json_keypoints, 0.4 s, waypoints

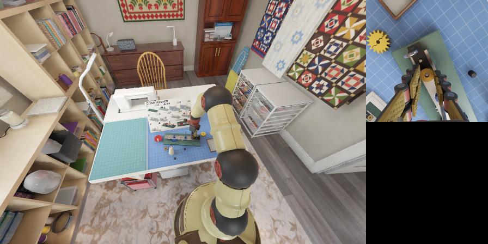R 598 -80 83, 0 0 -100, -73 68 0, 25. Camera 54 170 988, 61 -18 -77, -28 -96 0
{"arm": {"points": [597.6, -80.2, 203.4, 614.3, -95.6, 83.5, 581.5, -65.3, 83.4]}}

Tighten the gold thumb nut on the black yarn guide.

{"arm": {"points": [597.4, -80.3, 202.9, 620.3, -101.6, 83.0, 574.8, -59.7, 82.9]}}
